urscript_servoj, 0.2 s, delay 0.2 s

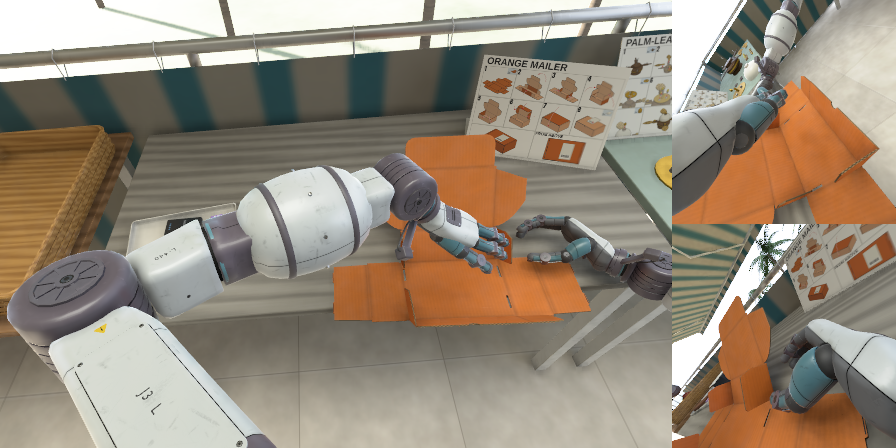R joints 29 45 -30 89 138 -29 -19, 674 -196 825, 5 97 -22, 100 -5 3, 56, tips 21 20 153, 30 96 155, 6 96 155. L joints 92 50 -88 116 81 -51 -34, 599 62 932, 22 6 -97, 6 100 7, 35, tips 72 -128 92, 38 -177 119, 6 -189 126. Torso joints 504. Base. Camera 167 278 1590, 63 -1 -78, -7 -100 -4
servoj([0.5117, 0.7793, -0.5184, 1.5499, 2.4118, -0.5047, -0.3234]) # right
rq_move(136) # right
set_thumb([0.021, 0.020, 0.153]) # right
set_index([0.030, 0.096, 0.155]) # right
set_middle([0.006, 0.096, 0.155]) # right
servoj([1.6010, 0.8650, -1.5286, 2.0194, 1.4189, -0.8822, -0.5917]) # left
rq_move(181) # left
set_thumb([0.072, -0.128, 0.092]) # left
set_index([0.038, -0.177, 0.119]) # left
set_middle([0.006, -0.189, 0.126]) # left
set_torso([0.504])
set_base([0.000, 0.000, 0.0000])

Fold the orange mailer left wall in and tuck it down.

servoj([0.5714, 0.8038, -0.6106, 1.5475, 2.3888, -0.4356, -0.1866]) # right
set_middle([0.006, 0.096, 0.154]) # right
servoj([1.6006, 0.8655, -1.5283, 2.0195, 1.4198, -0.8814, -0.5925]) # left
set_middle([0.006, -0.190, 0.125]) # left
set_base([0.000, 0.000, 0.0002])
